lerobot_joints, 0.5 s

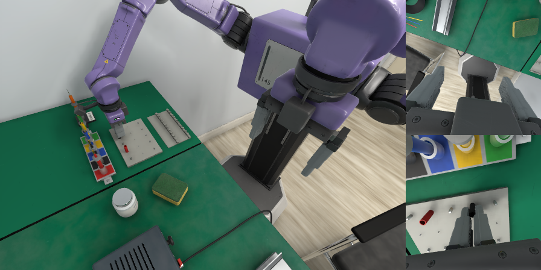R joints 129 36 14 91 118 56 11, 529 -362 36, 0 0 -100, -17 -99 0, 10. L joints 151 34 55 103 -10 -106 86, 431 137 340, 0 0 -100, 0 -100 0, 94. Torso joints 665. Base. Camera 692 182 600, -51 -44 -74, -71 70 7
{"right_j1.pos": 128.6, "right_j2.pos": 36.2, "right_j3.pos": 13.9, "right_j4.pos": 90.6, "right_j5.pos": 117.6, "right_j6.pos": 55.6, "right_j7.pos": 10.8, "right_grip.pos": 10, "left_j1.pos": 150.6, "left_j2.pos": 34.3, "left_j3.pos": 55.2, "left_j4.pos": 103.1, "left_j5.pos": -9.7, "left_j6.pos": -105.9, "left_j7.pos": 85.7, "left_grip.pos": 100, "t1.pos": 664.6, "forward.pos": 0.0, "left.pos": 0.0, "turn_left.pos": 0.0}

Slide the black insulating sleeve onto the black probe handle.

{"right_j1.pos": 131.1, "right_j2.pos": 36.4, "right_j3.pos": 13.5, "right_j4.pos": 91.4, "right_j5.pos": 117.5, "right_j6.pos": 57.6, "right_j7.pos": 10.0, "right_grip.pos": 9, "left_j1.pos": 150.6, "left_j2.pos": 34.3, "left_j3.pos": 55.2, "left_j4.pos": 103.2, "left_j5.pos": -9.7, "left_j6.pos": -105.9, "left_j7.pos": 85.7, "left_grip.pos": 100, "t1.pos": 664.7, "forward.pos": 0.1, "left.pos": 0.0, "turn_left.pos": 0.0}
